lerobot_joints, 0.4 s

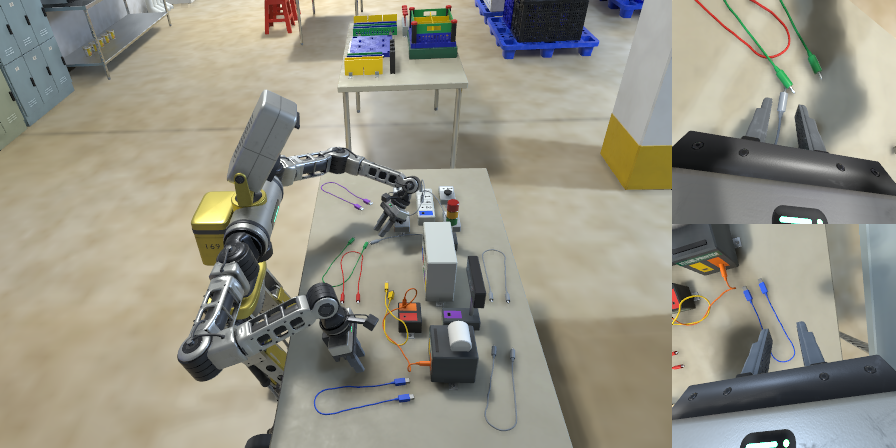R joints 105 95 -85 116 -90 90 20, 373 -441 238, 33 0 -94, 1 -100 0, 34. L joints 71 47 -83 68 -72 105 -132, 412 288 54, -55 -27 -79, -43 90 0, 32. Torso joints 391. Base. Camera 442 -1187 1208, -10 79 -60, 99 8 -7
{"right_j1.pos": 104.5, "right_j2.pos": 95.4, "right_j3.pos": -85.3, "right_j4.pos": 115.5, "right_j5.pos": -89.8, "right_j6.pos": 89.7, "right_j7.pos": 19.7, "right_grip.pos": 30, "left_j1.pos": 71.0, "left_j2.pos": 46.9, "left_j3.pos": -82.7, "left_j4.pos": 67.7, "left_j5.pos": -71.8, "left_j6.pos": 105.3, "left_j7.pos": -132.4, "left_grip.pos": 29, "t1.pos": 391.0, "forward.pos": 0.0, "left.pos": 0.0, "turn_left.pos": 0.0}

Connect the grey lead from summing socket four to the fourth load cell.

{"right_j1.pos": 104.5, "right_j2.pos": 95.4, "right_j3.pos": -85.3, "right_j4.pos": 115.5, "right_j5.pos": -89.8, "right_j6.pos": 89.7, "right_j7.pos": 19.7, "right_grip.pos": 30, "left_j1.pos": 66.8, "left_j2.pos": 47.8, "left_j3.pos": -83.2, "left_j4.pos": 70.3, "left_j5.pos": -72.7, "left_j6.pos": 100.3, "left_j7.pos": -131.8, "left_grip.pos": 29, "t1.pos": 391.0, "forward.pos": 0.1, "left.pos": 0.0, "turn_left.pos": 0.0}
